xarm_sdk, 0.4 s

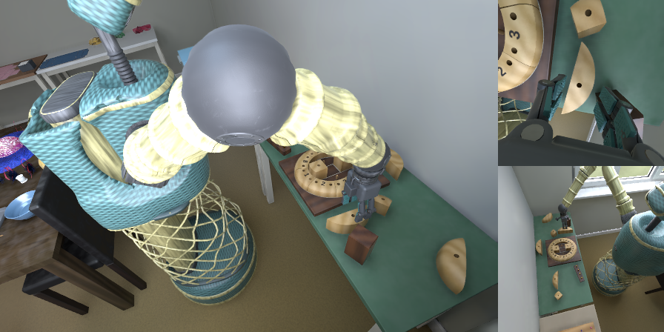R 648 -364 116, 0 -1 -100, 12 -99 1, 60. Base. Camera 334 -764 803, 1 71 -71, 97 -17 -15
arm.set_servo_cartesian([647.5, -364.5, 116.1, 179.7, -0.1, 6.8])
arm.set_gripper_position(459)
base.move(0.0, 0.0, 0.0)

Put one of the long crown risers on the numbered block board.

arm.set_servo_cartesian([648.5, -363.8, 68.4, 179.7, -0.2, 6.8])
